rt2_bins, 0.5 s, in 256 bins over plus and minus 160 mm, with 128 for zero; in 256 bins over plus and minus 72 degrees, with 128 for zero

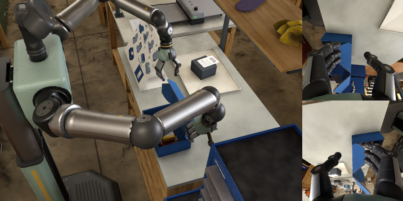R 622 -269 212, 0 33 -94, -100 4 1, 59, tips 0 -39 145, 23 38 146, 0 37 146, -23 37 147. L 621 126 215, 0 -33 -94, 100 4 -1, 59, tips 0 39 145, 23 -38 146, 0 -37 147, -23 -38 147. Base. Camera 204 -969 1225, 20 67 -72, 96 -29 -1

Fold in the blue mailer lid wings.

0 135 167 126 171 128 160 135 128 128 128 128 128 128 128 128 128 128 128 128 134 90 126 85 128 95 135 128 128 128 128 128 128 128 128 128 128 128 128 128 128 128
